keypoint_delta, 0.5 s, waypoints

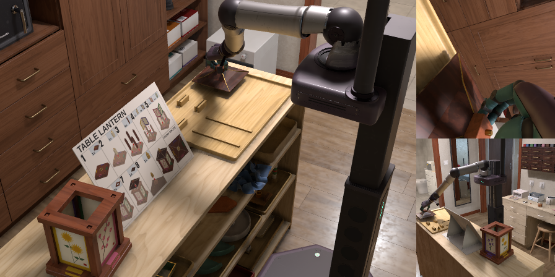R 47 1212 2109, 27 83 48, -87 0 49, 30, tips 15 23 124, 24 68 126, 6 68 125, -10 40 60, -21 40 54. Base. Camera 2148, 0 60 80, 100 0 0

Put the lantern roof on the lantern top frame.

R498486498488500508513501493t504535487i497480494m499484494r499502497l500502497 B500500500
